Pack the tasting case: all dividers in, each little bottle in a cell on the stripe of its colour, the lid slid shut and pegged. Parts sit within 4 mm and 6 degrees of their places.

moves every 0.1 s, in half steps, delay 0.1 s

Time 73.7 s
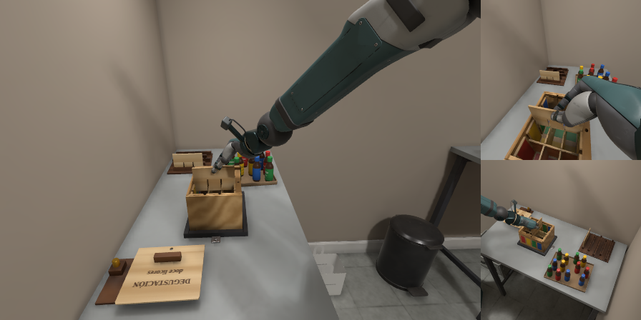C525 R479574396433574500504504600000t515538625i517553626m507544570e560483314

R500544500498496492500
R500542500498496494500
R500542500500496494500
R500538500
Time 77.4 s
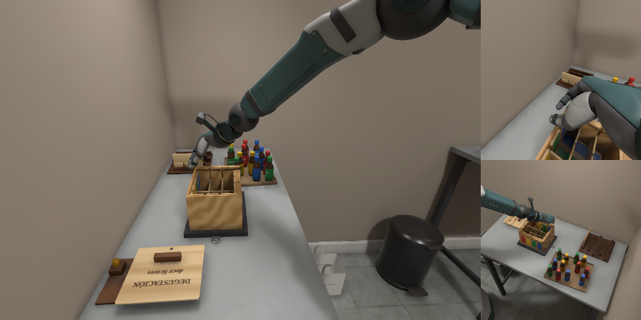C525 R457575408442579481475505597006t515532625i515562625m507544574e557484350

B572503550
B571503549
B569503547
B566503545
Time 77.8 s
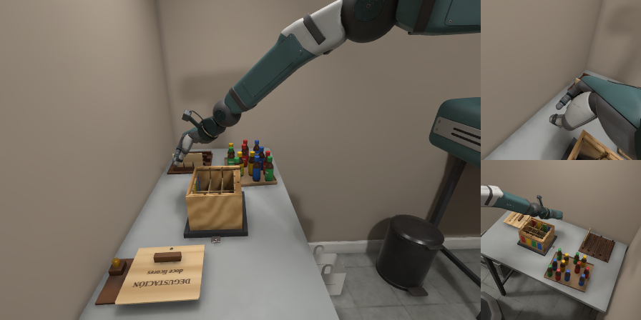C525 R444576413445579472461505592006t515532625i515562625m507544574e551484370

B562503542
B557503538
R500500500 B551502534
B544502529
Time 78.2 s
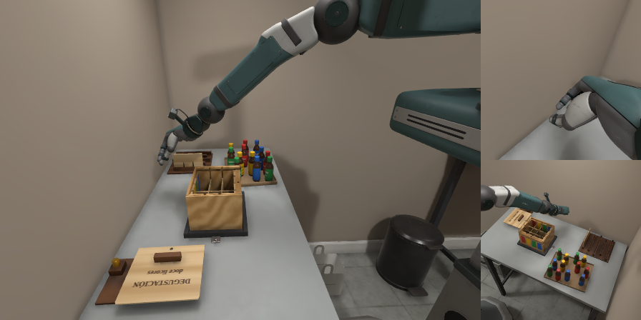C525 R432576415450579465449505586006t515532625i515562625m507544574e544484386

B537501524
B530501519
R502498500 B522501514
R502498502 B513501509
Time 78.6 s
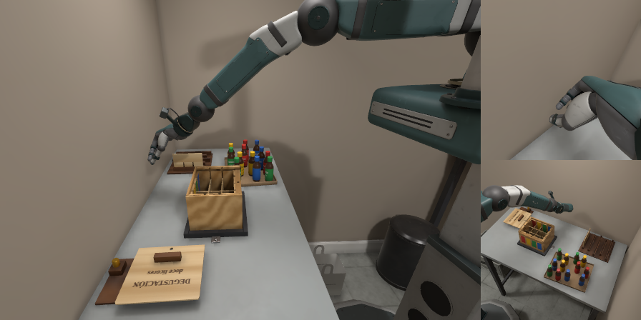C525 R425576417452579462444505582006t515532625i515562625m507544574e538484396

hold
hold
hold
hold
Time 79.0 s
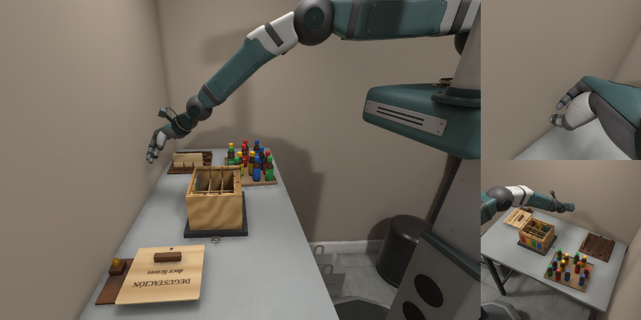C525 R423576418453579461442505582006t515532625i515562625m507544574e537484399

hold
hold
hold
hold
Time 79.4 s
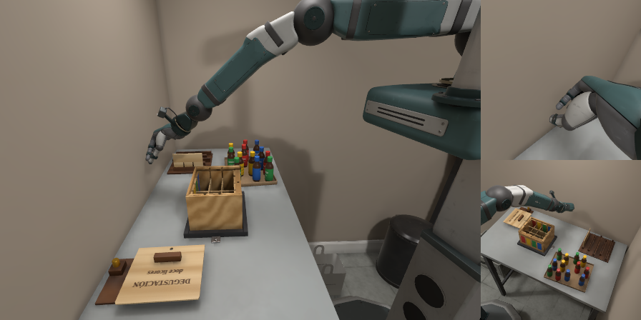C525 R423576417453579461442505581006t515532625i515562625m507544574e537484398

hold
R514506531500506502500 B500500500
R528512566500512504500
R540518595500516506500
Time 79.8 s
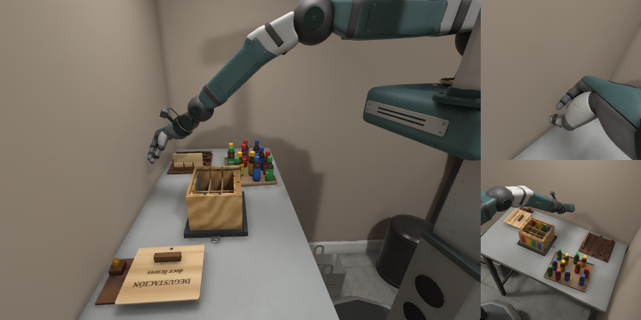C525 R425577421451579462444505583006t515532625i515562625m507544574e537484399

R545520609500520508500
R549522617500522508500
R551524619500522508500
R551522619502520506500
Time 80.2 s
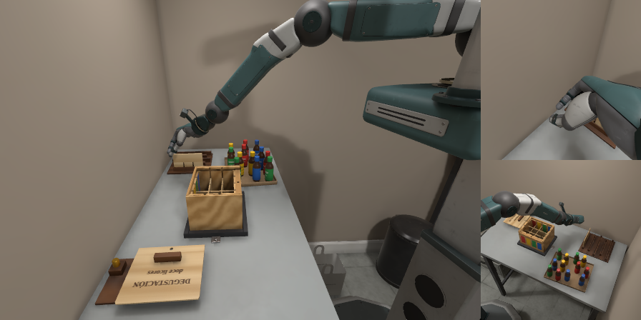C525 R434581444442576470456503590006t515532625i515562625m507544574e540485409

R547522613502520506500
R538516591502516506500
R526510564502512504500
R516506535
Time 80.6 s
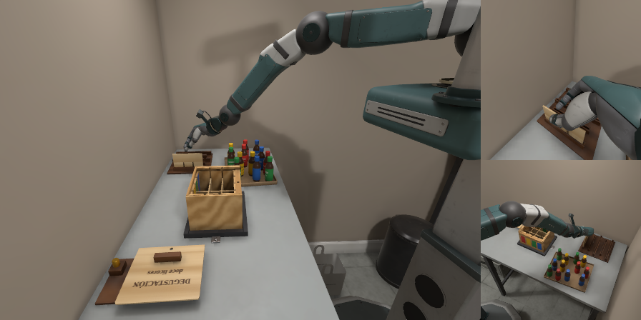C525 R441584464436573477467501594006t515532625i515562625m507544574e545489418

R509502517
R504500506
hold
hold
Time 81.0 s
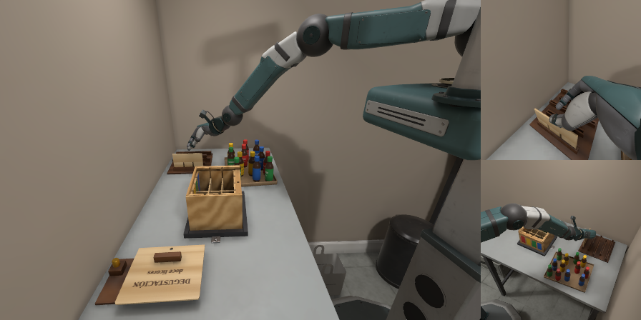C525 R443585469435573479469500595006t515532625i515562625m507544574e546490420

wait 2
R494518494
R489536489500498502500
R491540491
R496528498t500506500i501495500
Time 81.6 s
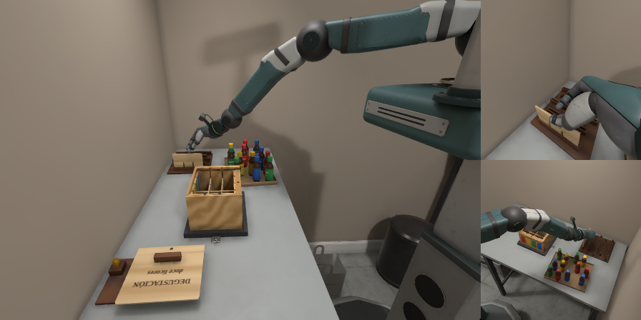C525 R442589468435573479469500595006t515532625i515562625m507544574e545495420

R502518500
R502510500t500506500i501495500
Rt500505500i500495500
Rt500505500i500495500
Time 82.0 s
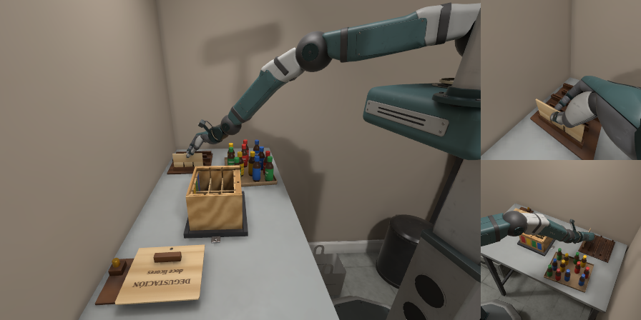C525 R442593467434572479468500595000t515536625i516558626m507544574e546500419

Rt500502499i500498499
Rt500503498i501497498m500500499
R500498500m500500498
R500480500m500500497
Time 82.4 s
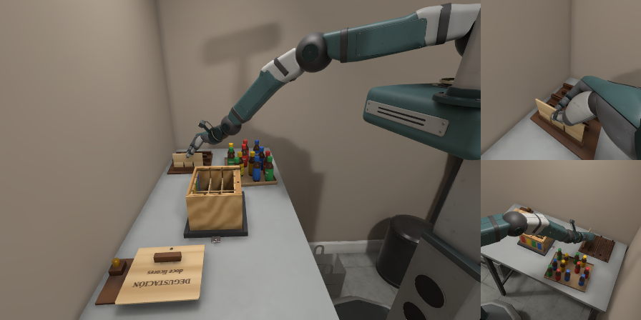C525 R442593467434572479469500595000t515538625i516555626m507544574e546500420

R500456500
R500436500
R502422500
R500404500
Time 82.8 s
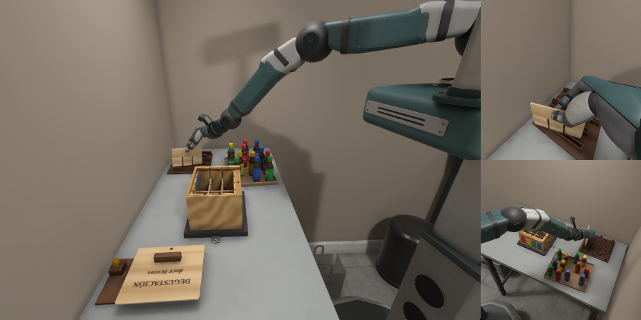C525 R442586467434572479469499595000t515539624i517555625m507544571e545492420

R500394500
R500406498
R500432498
R500466498
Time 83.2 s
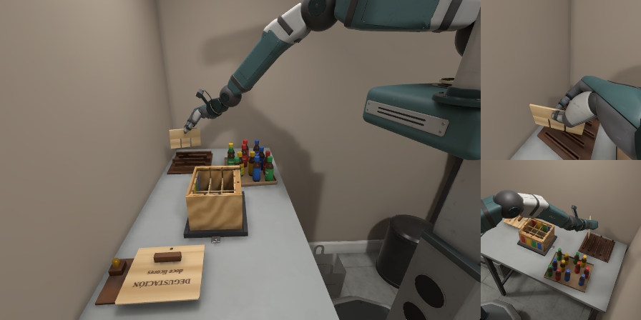C525 R442567468434572479469499595000t515539624i517555625m507544571e547474419

hold
hold
hold
B496500496
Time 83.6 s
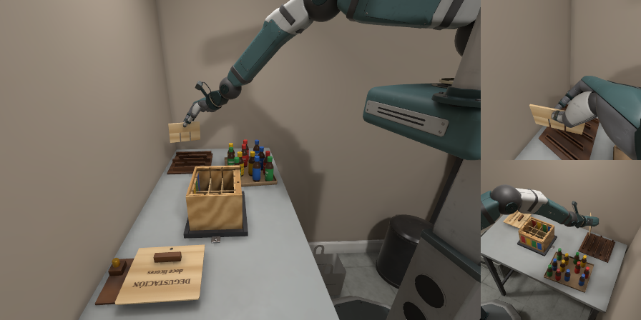C525 R442561467434572479469500595000t515539624i517555625m507544571e548470418

B488500490
B478500482
R500496496500500500500 B469501476
R502498498 B461501469
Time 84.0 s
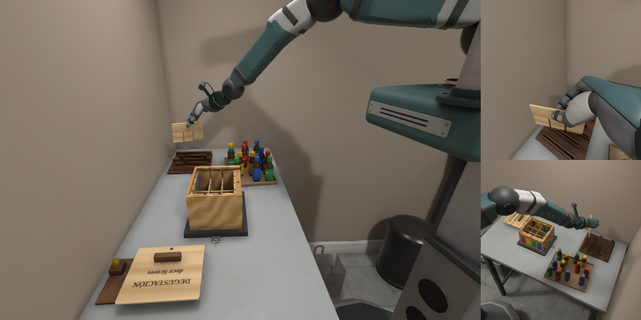C525 R446561469434572481471500596000t515539624i517555625m507544571e550470416

R502500502 B453501464
Rt502502500i500498500m500500499 B446502458
R502498498 B441502451
R504498500 B437503447
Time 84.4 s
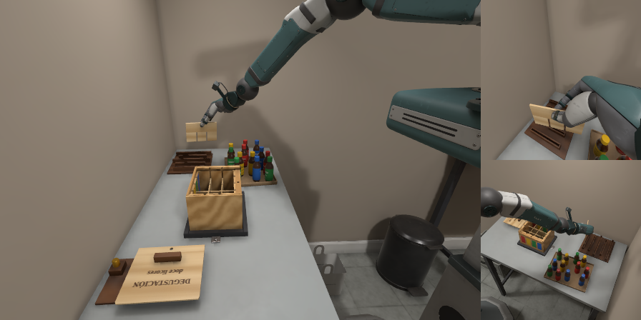C525 R461561468432573488482500598000t515539624i517555625m507544571e559470405

B433503444
B430504441
B428504440
B428504441
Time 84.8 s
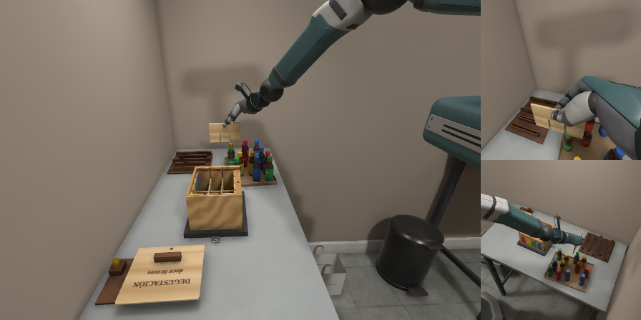C525 R481561466431573498496500600000t516539624i516555626m507544570e571470387

B429504442
B432504443
B435504446
B440503451
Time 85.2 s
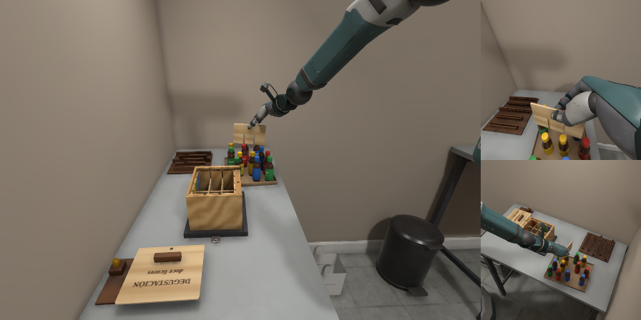C525 R508561458432573512516500599000t516539624i516555626m507544570e579470366

B445503456
B451502461
Rt499502499i500497499 B458502466
R498500500 B467501473
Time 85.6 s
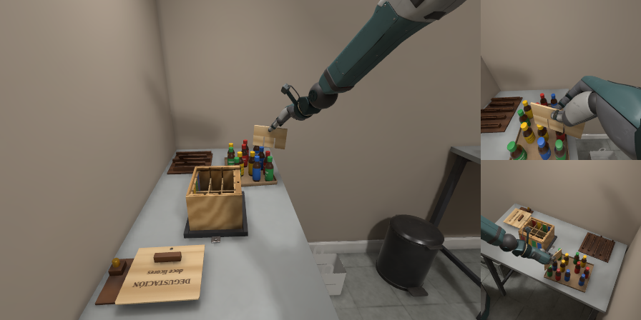C525 R526561449434573521530500595000t516539624i516555626m507544570e583470348

B475501480
B484501488
R500500502 B493501494
hold
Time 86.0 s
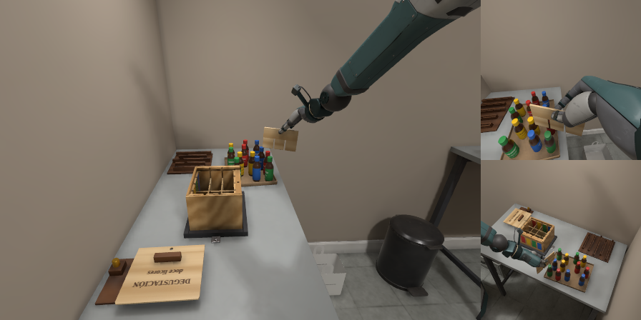C525 R532561444436572525535500594000t515539624i516555625m507544570e584470339

hold
hold
hold
R500500498
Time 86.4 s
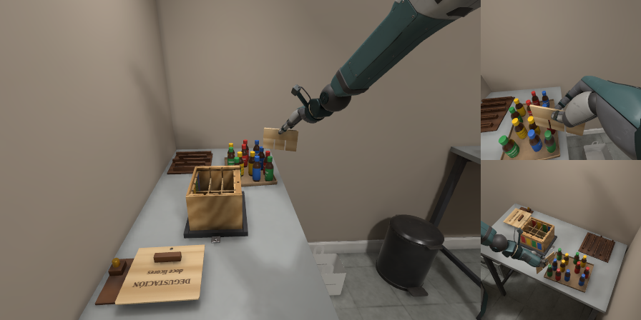C525 R532561444436572525535500593000t515539624i516555625m507544570e584470339

hold
hold
hold
hold
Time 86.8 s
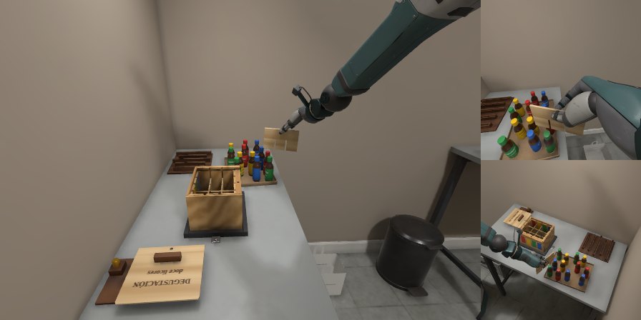C525 R533561444436572525536500593000t515539624i516555625m507544570e584470339

R492498494 B500500500
R483496487500496500500
R463492476500494500500
R446488465500492500500
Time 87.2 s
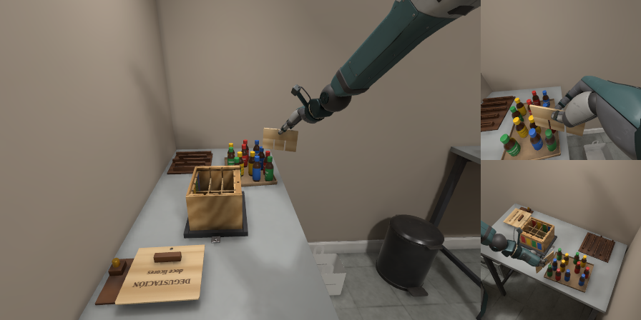C525 R531561443435572524535500594000t515539624i516555625m507544570e583470339

R425486449500488500500
R412484438500484500500
R400488430498482500500
R392490427498482502500
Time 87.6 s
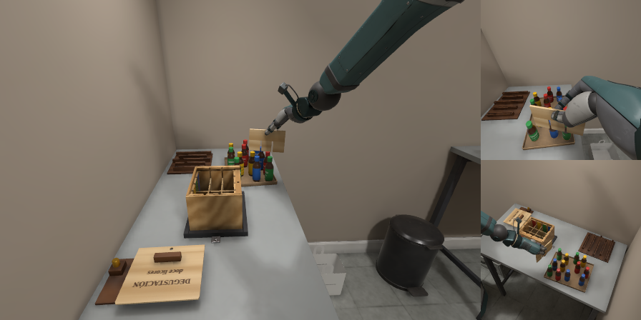C525 R517558433434572518527500596000t515539624i516555625m507544570e577466335

R390498427498482502500
R392504427500482500500
R398508432500482500500
R408510436498484500500
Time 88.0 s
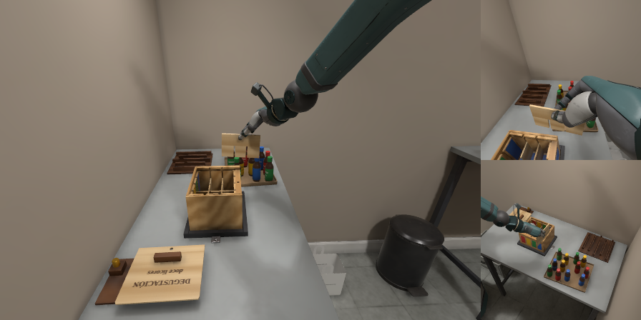C525 R495558418431572509514501599000t515539624i516555625m507544570e568465329

R423510447498488502500
R440506460500490502500
R462504474
R479502485500496500500
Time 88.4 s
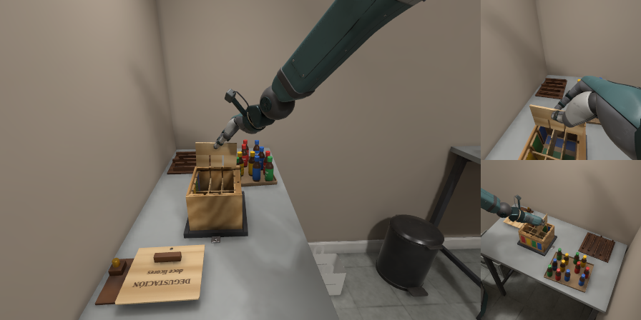C525 R479560407431572502505502600000t515539624i516555625m507544570e561468325

R493500492
R498500496
hold
hold
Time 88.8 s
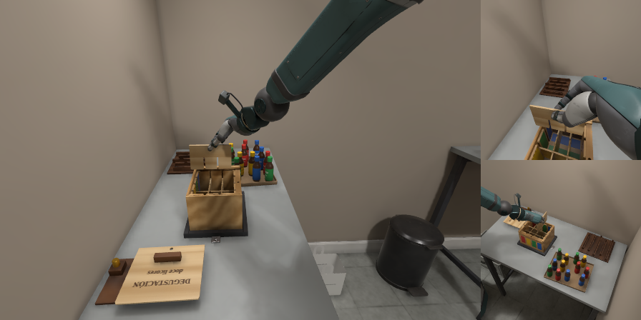C525 R475560404431572501502501600000t515539624i516555625m507544570e559469324

hold
hold
hold
R511512511496504500500
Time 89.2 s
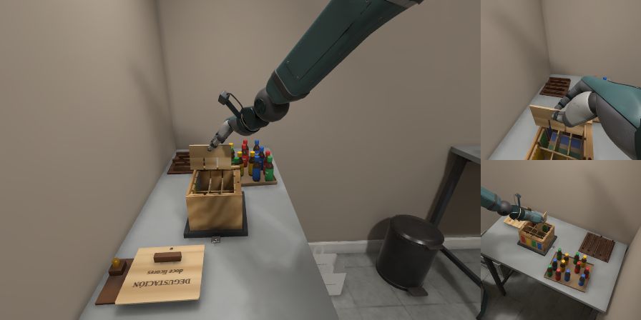C525 R475560404431572501502502600000t515539624i516555625m507544570e559469324

R521524519492508498500
R517530517492506498500
R507528508
R498516502
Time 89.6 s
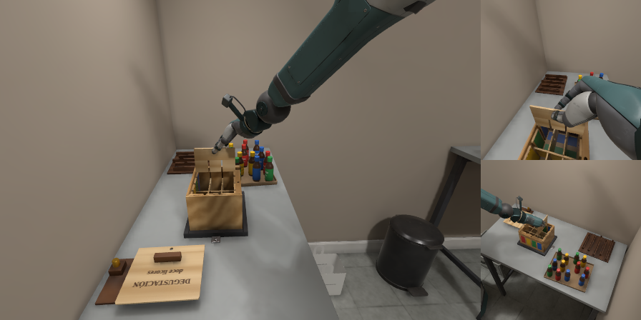C525 R478564407432573500506506600000t515539624i516555625m507544570e560472325

R496508500
R496510500
R500518500
R500516500
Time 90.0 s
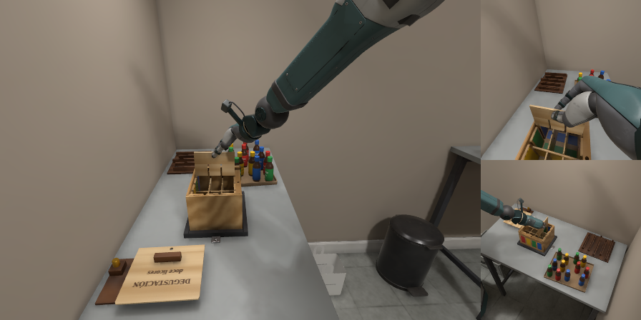C525 R478567407432573500506506600000t515539624i516555625m507544570e560475326

hold
hold
hold
hold
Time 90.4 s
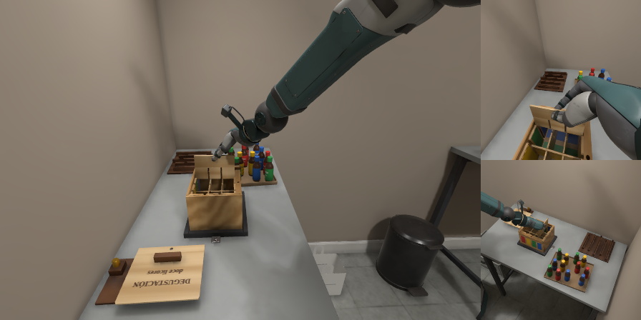C525 R478569407432573500506506600000t515539624i516555625m507544570e559477326

R500516496500500502500
R498536492502500504500
R501554490505502510500
R502558494509506519500
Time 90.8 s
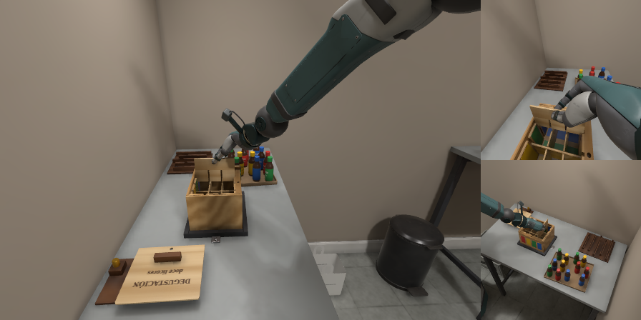C525 R477573406431572500506506600000t515539624i516555625m507544570e559479326

R504554496509506519500
R502544498507504512500
R502534500504502506500
R502526500t501502500
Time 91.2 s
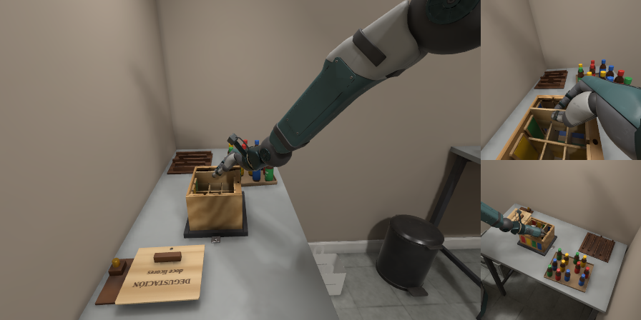C525 R477584406423564506509501600000t515539624i516555625m507544570e558490327

R502518500t500501500i500499500
R500510500t500499500i500501500
R500506500t500497500i500504500
Rt500495500i499505500
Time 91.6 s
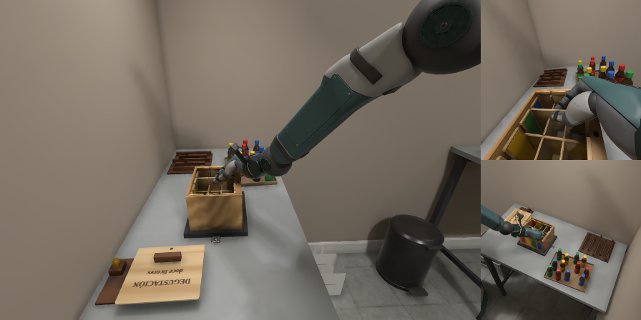C525 R477588406423563507509501600000t515538624i516555626m507544570e558495327

Rt500495500i499506500m500500502
hold
Rm500500502
Rm500500502
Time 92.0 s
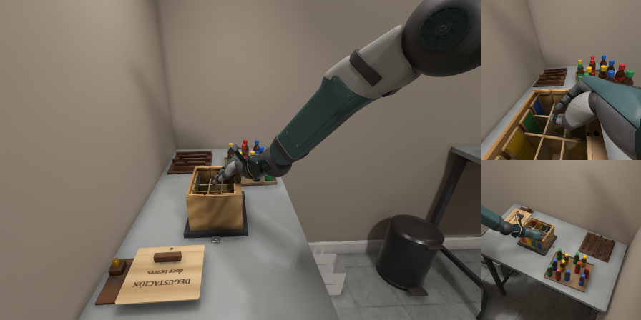C525 R477588406423563507509501600004t515533624i516560625m507544571e558495327

R500484500
R500458500
R502442498m499500501
R502442498
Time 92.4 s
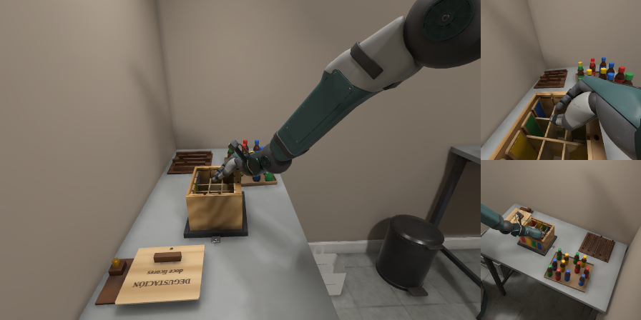C525 R477584406423563507509501600005t515532624i515562625m507544573e558491327

R500458500500500500500
R498480500
hold
hold
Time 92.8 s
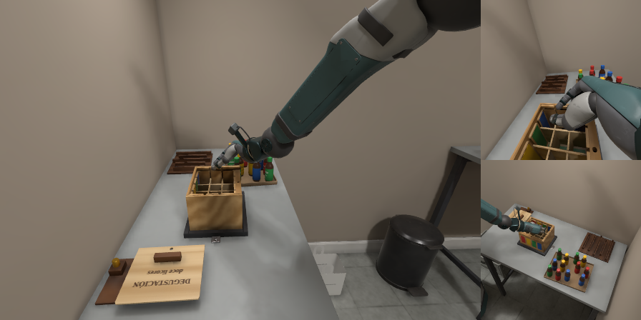C525 R478575406422563507509500600006t515532624i515562625m506544574e559483326

hold
B502500502
B509500508
B520500516
B531501525
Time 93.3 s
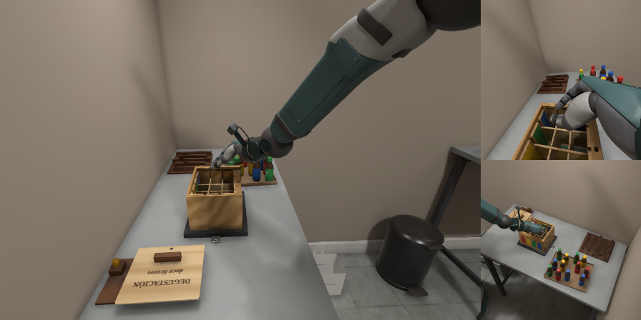C525 R477576406422563506509500600006t515532624i515562625m506544574e558483327

R502502502 B540501532
B549501538
R498500498 B556502544
B562503551
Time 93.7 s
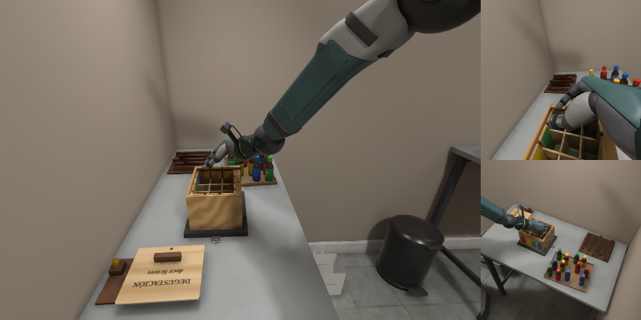C525 R469576407422563499499500600006t515532624i515562625m506544574e558483337

B566503555
B568503555
B569504557
B569504557
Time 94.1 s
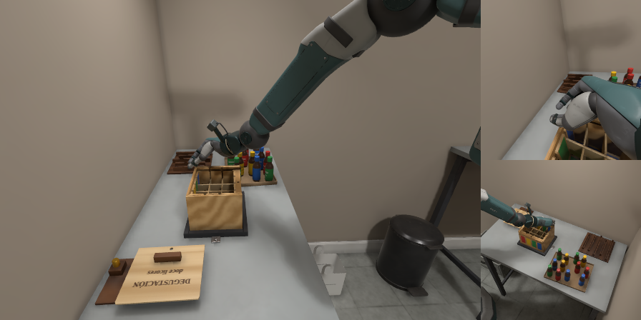C525 R457576409423563486483501599006t515532624i515562625m506544574e556483353

B566504554
B562503550
B557503546
B550502540
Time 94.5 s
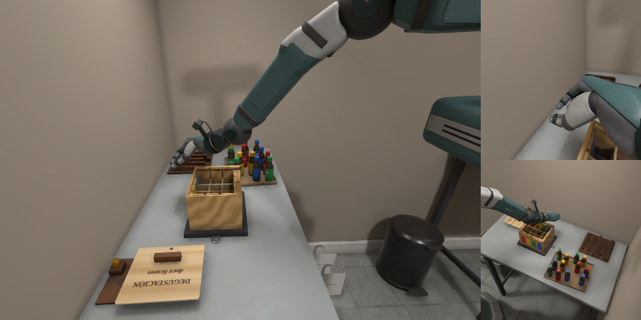C525 R444576408427563474467501594006t515532624i515562625m506544574e550483369

B541502533
B531501526
R500498498 B521501518
R502498502 B511501509
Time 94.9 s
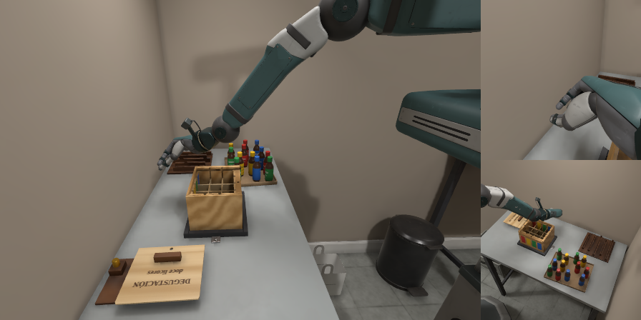C525 R436576407429563467458501591006t515532624i515562625m506544574e545483379

hold
hold
hold
hold
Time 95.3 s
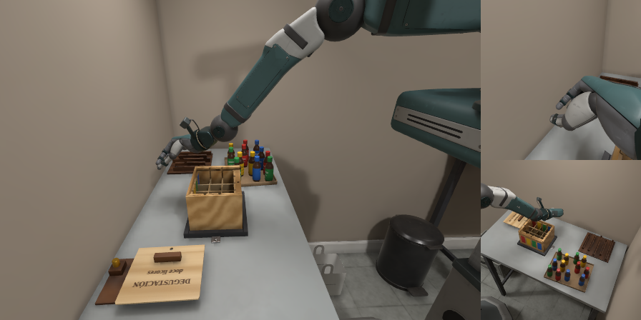C525 R434576408430563466456501590006t515532624i515562625m506544574e545483381

hold
hold
hold
hold
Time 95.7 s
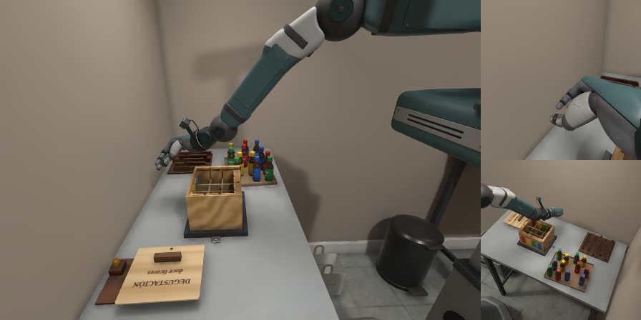C525 R434576407430563466456500590006t515532624i515562625m506544574e545483381

hold
R525496516508496493500t501494500i500506500 B500500500
R550494531519492483500
R571488546526488476500t500495500
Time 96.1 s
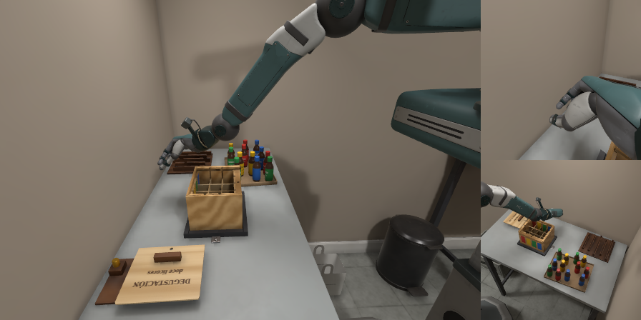C525 R436576408432565466455499589007t515531624i515563625m506544574e545481381

R587488555530486472500
R592490560530484468500
R594494560530482466500
R594498562528480466500
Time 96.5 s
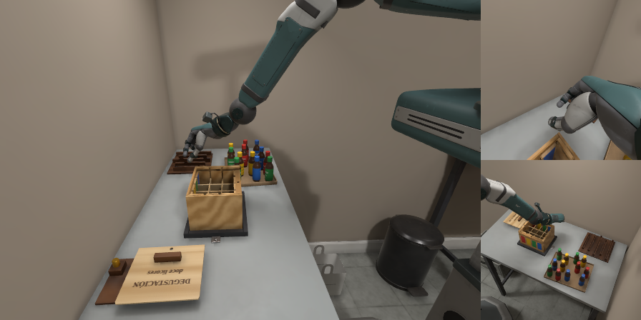C525 R456574421452585478445490583014t515527624i516567625m506544574e550468387

R594504562526480466500
R594510562524480465500
R592514562522480465500
R590518560518478465500
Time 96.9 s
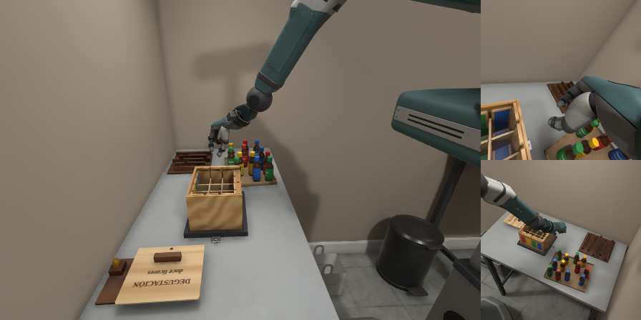C525 R477576434477597490431491572014t515526624i516568625m506544574e557459394

R585518555516480469500
R567514544511484477500
R546508531507488484500
R525504518505494490500
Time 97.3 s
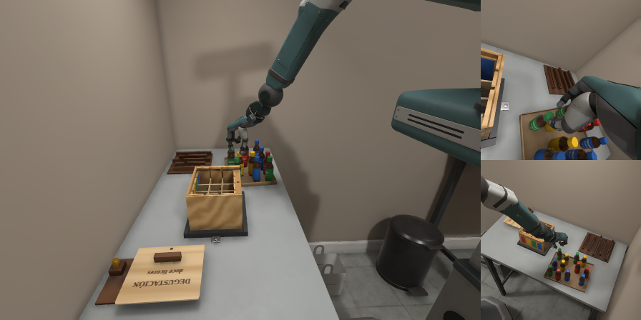C525 R493579445497600499421498561014t515526624i516568625m506544574e562456400

R511502509
R504500504500500498500
hold
hold
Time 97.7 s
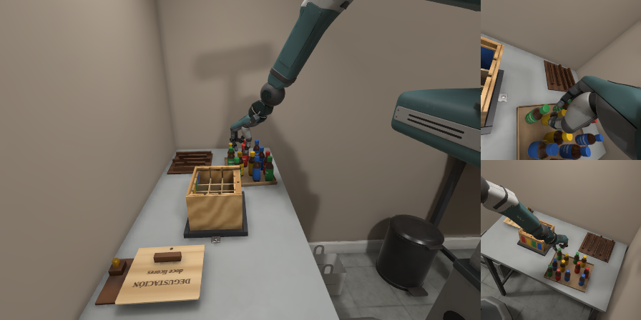C525 R496580446500600500420500560014t515526624i516568625m506544574e563456401

hold
R500500500
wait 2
R485514491500496500500
R471526484500494500500
R477532489
R492528496t500505500i500495500
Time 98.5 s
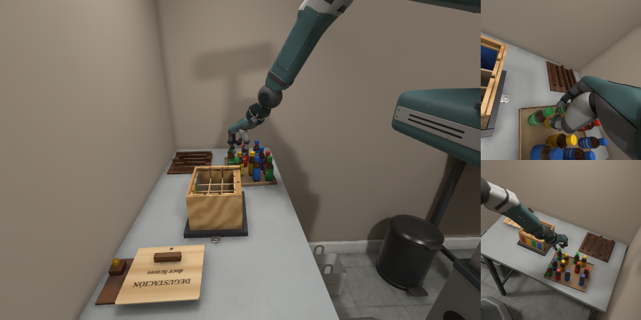C525 R493583445500600500418500558014t515526624i516568625m506544574e561459401

R500520500
R500510500t500505500i500495500
Rt500504500i500494500
R500502500t500502500i500494500
